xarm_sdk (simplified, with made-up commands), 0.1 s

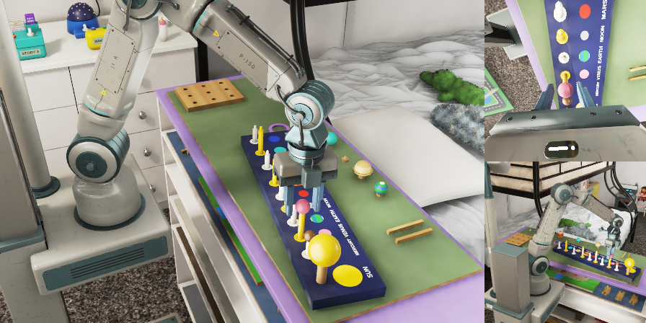R 384 -322 116, 0 1 -100, 98 -20 0, 45. Base. Camera -50 -999 754, 34 76 -56, 91 -42 -1
arm.set_servo_cartesian([384.3, -322.3, 116.1, 179.9, -0.4, 78.5])
arm.set_gripper_position(349)
base.move(0.0, 0.0, 0.0)

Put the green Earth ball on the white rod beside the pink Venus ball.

arm.set_servo_cartesian([387.8, -322.1, 132.8, 179.9, -0.4, 78.5])
